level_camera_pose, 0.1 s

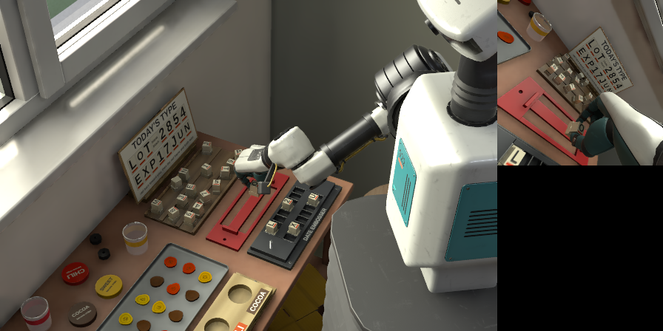R 1 1188 1251, 11 96 24, -89 -2 46, 7, tips 15 31 124, 16 60 125, 7 45 63, -10 43 56, -22 42 51. Base. Camera 1275, -1 67 74, 100 1 0
R500797563511596524411498546007t500500500i500500500m500500500r500500500l500500500 B500500500

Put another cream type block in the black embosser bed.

R508797553511596524411499546000t501513496i502487495l501500500
